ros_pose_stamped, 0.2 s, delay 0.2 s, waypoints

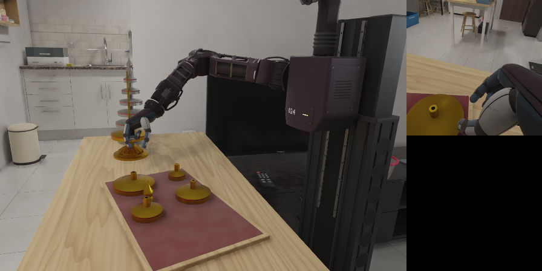R 607 -109 109, 13 55 -82, 97 -24 -1, 16, tips 12 19 104, 13 59 105, 6 37 62, -9 34 55, -18 33 50. Base. Camera 764 722 372, -39 -88 -27, -92 40 2
pose: {position: {x: 0.6071, y: -0.1092, z: 0.1086}, orientation: {x: -0.751, y: -0.589, z: -0.232, w: 0.187}}
gripper: {position: 0.0158}
thumb: {thumb_x: 0.0123, thumb_y: 0.0194, thumb_z: 0.1043}
index: {index_x: 0.0130, index_y: 0.0591, index_z: 0.1052}
middle: {middle_x: 0.0056, middle_y: 0.0365, middle_z: 0.0620}
ring: {ring_x: -0.0085, ring_y: 0.0341, ring_z: 0.0554}
little: {little_x: -0.0181, little_y: 0.0330, little_z: 0.0495}
base: {forward: 0.0000, left: 0.0000, turn_left: 0.000}

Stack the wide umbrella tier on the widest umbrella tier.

pose: {position: {x: 0.6243, y: -0.0721, z: 0.0910}, orientation: {x: -0.745, y: -0.596, z: -0.235, w: 0.187}}
gripper: {position: 0.0162}
thumb: {thumb_x: 0.0125, thumb_y: 0.0195, thumb_z: 0.1043}
index: {index_x: 0.0129, index_y: 0.0592, index_z: 0.1052}
middle: {middle_x: 0.0056, middle_y: 0.0364, middle_z: 0.0620}
ring: {ring_x: -0.0085, ring_y: 0.0341, ring_z: 0.0555}
little: {little_x: -0.0179, little_y: 0.0331, little_z: 0.0492}
base: {forward: 0.0001, left: 0.0002, turn_left: 0.000}
